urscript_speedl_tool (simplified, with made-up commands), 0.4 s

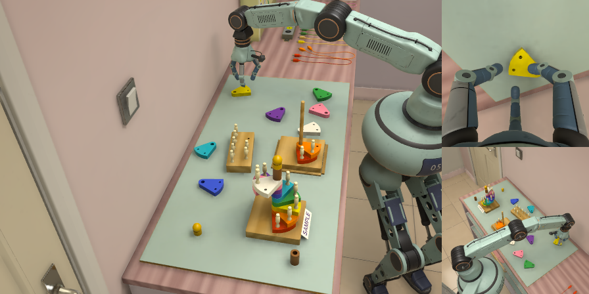R 32 915 1588, 1 100 -1, -95 1 -32, 50, tips 0 -33 146, 28 17 146, -28 16 146. Base. Camera 978, -4 62 79, 100 7 0

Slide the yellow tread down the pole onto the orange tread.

speedl(in_tool([-0.013, 0.002, 0.007, 0.00, 0.00, 0.00]), a=5)
rq_move(166)
set_thumb([0.000, 0.000, 0.000])
set_index([0.000, 0.000, 0.000])
set_middle([0.000, 0.000, 0.000])
set_base([0.000, 0.000, 0.000])
